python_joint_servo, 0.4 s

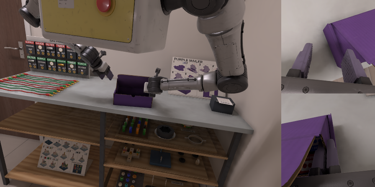R joints 49 24 -101 102 -22 -58 93, 474 18 105, 80 40 -46, 44 -90 -1, 2. L joints 67 68 -117 131 -1 -51 103, 391 279 153, 65 -16 -74, -8 -99 15, 55. Torso joints 602. Base. Camera -394 -296 415, 86 38 -34, 43 -90 10
right.servo_j([0.860, 0.414, -1.766, 1.777, -0.376, -1.016, 1.621])
right.gripper.move(0.002)
left.servo_j([1.170, 1.186, -2.043, 2.278, -0.023, -0.890, 1.795])
left.gripper.move(0.055)
torso.move(0.602)
base.move(0.000, 0.000, 0.000)

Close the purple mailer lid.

right.servo_j([0.859, 0.413, -1.766, 1.775, -0.379, -1.016, 1.623])
right.gripper.move(0.003)
left.servo_j([1.492, 1.200, -2.232, 2.115, 0.538, -0.446, 1.290])
left.gripper.move(0.080)
